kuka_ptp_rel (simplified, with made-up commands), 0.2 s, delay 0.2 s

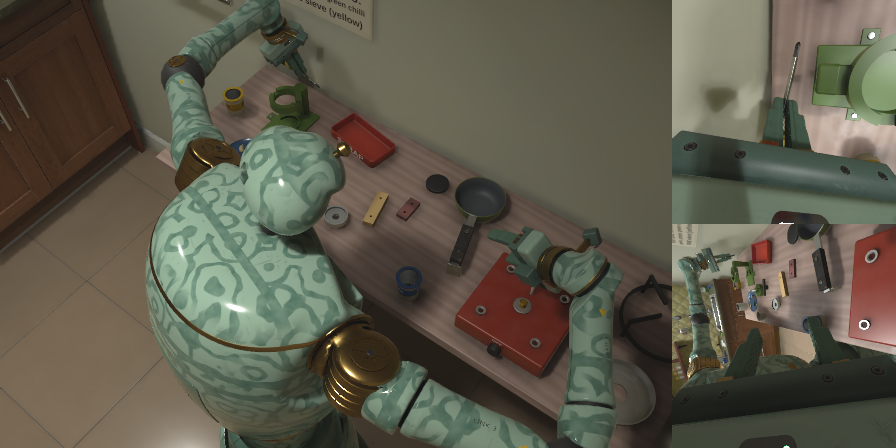R joints 82 65 -64 113 -74 74 2, 437 -160 263, 2 82 -57, 33 -55 -77, 56. L joints 64 77 -55 61 124 -89 101, 482 621 101, 30 -17 -94, -95 -12 -28, 4. Torso joints 327. Base. Camera -176 -598 1308, 31 51 -81, 83 -56 -4

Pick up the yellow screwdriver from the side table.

R: PTP_REL {A1 0.02, A2 0.03, A3 0.02, A4 0.10, A5 -0.02, A6 -0.04, A7 0.10}
L: PTP_REL {A1 -1.45, A2 3.96, A3 0.41, A4 9.91, A5 0.77, A6 2.03, A7 -1.63}
L: GRIP(0.0)
